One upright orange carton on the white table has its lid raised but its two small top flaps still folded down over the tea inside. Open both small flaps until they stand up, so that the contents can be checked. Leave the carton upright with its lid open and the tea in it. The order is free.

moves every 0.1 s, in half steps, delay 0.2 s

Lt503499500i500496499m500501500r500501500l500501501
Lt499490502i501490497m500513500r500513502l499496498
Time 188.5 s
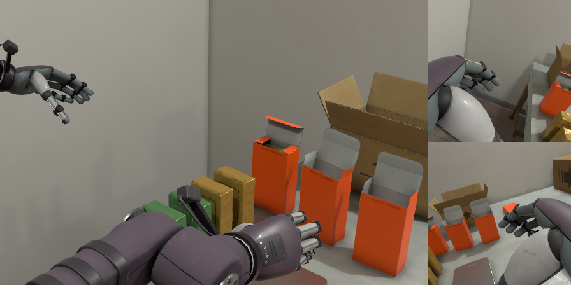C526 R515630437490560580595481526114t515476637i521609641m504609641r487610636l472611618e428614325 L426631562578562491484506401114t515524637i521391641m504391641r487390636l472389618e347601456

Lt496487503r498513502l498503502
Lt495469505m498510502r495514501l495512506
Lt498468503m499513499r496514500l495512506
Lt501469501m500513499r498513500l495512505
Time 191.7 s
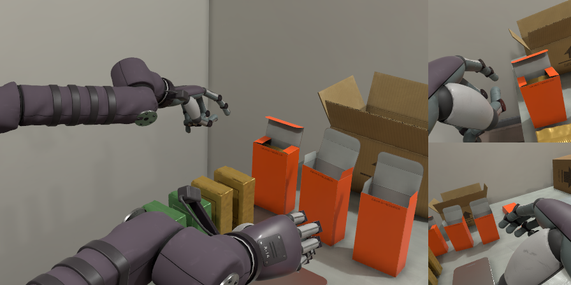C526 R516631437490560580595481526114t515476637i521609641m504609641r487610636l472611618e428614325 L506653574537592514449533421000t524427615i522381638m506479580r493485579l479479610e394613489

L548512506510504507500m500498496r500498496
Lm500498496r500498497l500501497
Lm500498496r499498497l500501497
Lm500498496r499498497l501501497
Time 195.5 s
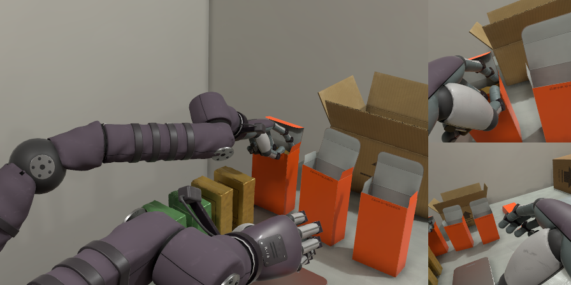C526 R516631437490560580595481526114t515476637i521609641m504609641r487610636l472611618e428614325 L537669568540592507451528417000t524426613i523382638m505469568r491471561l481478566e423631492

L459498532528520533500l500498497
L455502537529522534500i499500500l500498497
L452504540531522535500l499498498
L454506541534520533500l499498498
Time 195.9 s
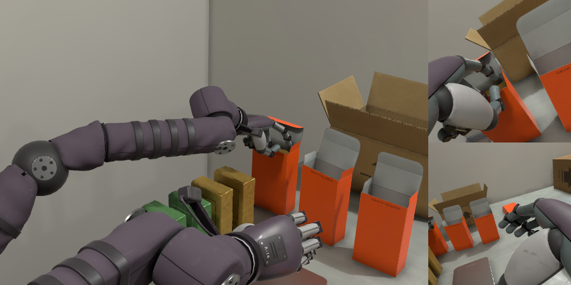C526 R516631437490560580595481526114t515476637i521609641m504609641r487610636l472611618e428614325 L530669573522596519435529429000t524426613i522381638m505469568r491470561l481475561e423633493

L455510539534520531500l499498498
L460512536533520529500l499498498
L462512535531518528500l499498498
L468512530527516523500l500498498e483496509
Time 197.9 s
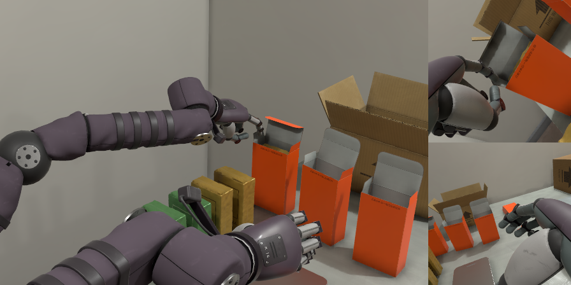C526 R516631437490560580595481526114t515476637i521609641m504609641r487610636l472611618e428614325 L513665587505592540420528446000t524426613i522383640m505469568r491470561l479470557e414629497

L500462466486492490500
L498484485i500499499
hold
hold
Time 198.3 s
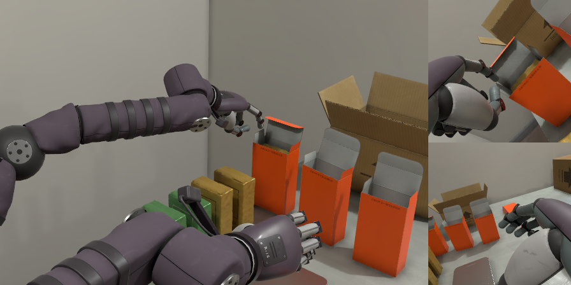C526 R515631437490560580595481526114t515476637i521609641m504609641r487610636l472611618e428614325 L514659581509594533424528441000t524426613i522382638m505469568r491470561l479470557e413626495

hold
L490482493499498496500t494531520i499539503m500500527r500502526l498503521
L482464484498498493500t491572527i499528503m499465566r497470566l493476558
L467442471495496488500t492574523i499505500m499429566r496431570l493444563
L456430459494496486500t497563504i500480499m499433538r497421541l495423535
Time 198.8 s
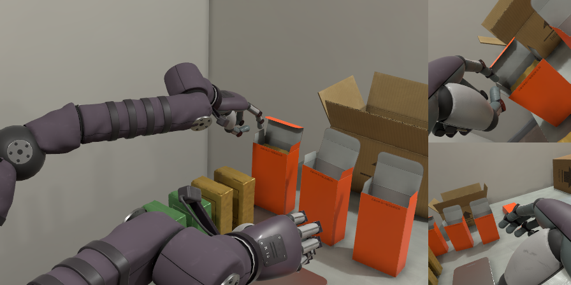C526 R516631437490560580595481526114t515476637i521609641m504609641r487610636l472611618e428614325 L513658581510594533425528440000t520443627i521405642m505472586r492474578l478474571e411624494

L444426450492494485500t500535496i500483499l499443503
L438428442492494485500t500518495m500482500r500481498l501473493
L429434437492494485500r500494499
L425440436492494485500l501498499
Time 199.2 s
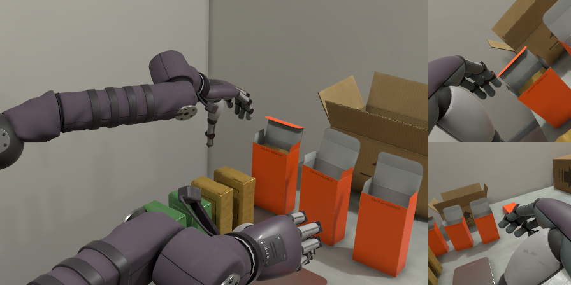C526 R515631437490560580595481526114t515476637i521609641m504609641r487610636l472611618e428614325 L505646573517594529430533437113t515522638i521391640m504398641r488392636l471391619e400615489

L428450441493496488500t500501500
L442464451495496490500
L464478468l500498499
L482490484
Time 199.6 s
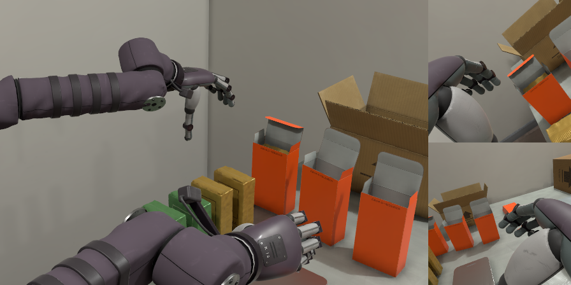C526 R515630437490560580595481526114t515476637i521609641m504609641r487610636l472611618e428614325 L495638564524593527434536434114t515525637i521391640m504391640r488390636l472390619e385606481

hold
hold
hold
hold
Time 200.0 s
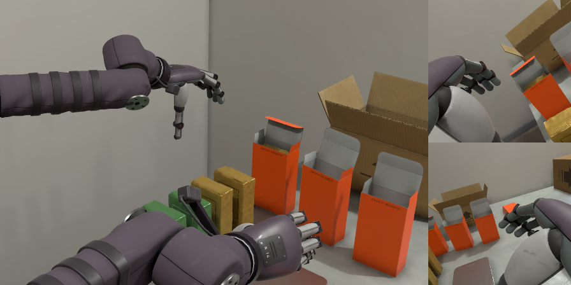C526 R515630437490560580595481526114t515476637i521609641m504609641r487610636l472611618e428614325 L492636561525593526435536433114t515525637i521391640m504391640r488390636l472389618e383605479

hold
hold
hold
hold
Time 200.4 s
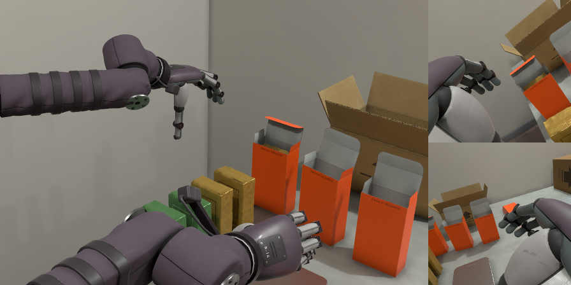C526 R515630437490560580595481526114t515476637i521609641m504609641r487610636l472611618e428614325 L492636561525593526435536433114t515525637i521391640m504391640r488390636l472389618e383605479

hold
hold
hold
hold
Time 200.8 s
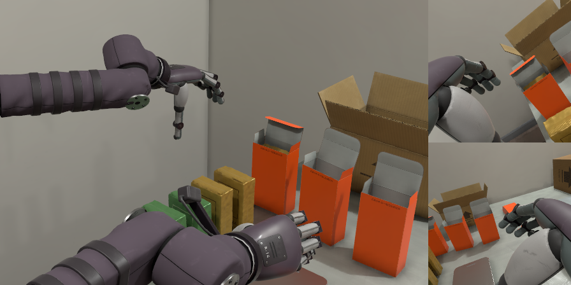C526 R515630437490560580595481526114t515476637i521609641m504609641r487610636l472611618e428614325 L492636561525593526435536433114t515525637i521391640m504391640r488390636l472389618e383605479

done
